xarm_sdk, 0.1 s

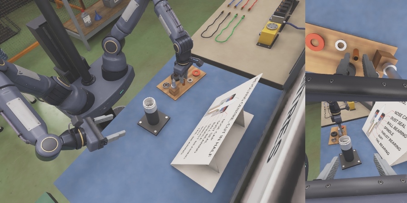R 467 -184 245, 24 86 -45, 96 -27 0, 80. L 463 281 58, 0 0 -100, 0 -100 0, 28. Base. Camera 850 -328 832, -45 41 -79, 79 60 -14
right.set_servo_cartesian([466.7, -183.7, 244.5, -179.5, -63.0, 74.1])
right.set_gripper_position(615)
left.set_servo_cartesian([463.4, 280.9, 57.7, 180.0, 0.1, -0.1])
left.set_gripper_position(217)
base.move(0.0, 0.0, 0.0)

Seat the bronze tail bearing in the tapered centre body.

right.set_servo_cartesian([466.7, -183.8, 244.5, -179.5, -63.0, 74.1])
left.set_servo_cartesian([463.5, 280.9, 57.8, 180.0, 0.0, -0.1])
left.set_gripper_position(62)
base.move(0.2, -0.2, 0.0)
